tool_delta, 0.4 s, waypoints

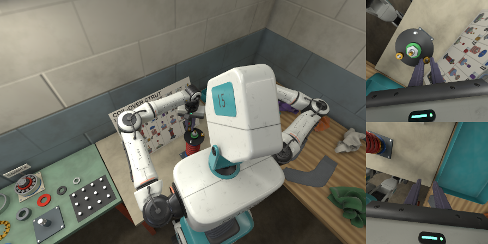R 335 829 676, 1 100 0, 70 0 71, 36. L 54 830 593, 0 100 0, -99 0 14, 18. Base. Camera 1856, 2 80 61, 100 -2 0

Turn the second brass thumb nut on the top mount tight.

R500500500500500500500 L502497500500500549491 B500500500
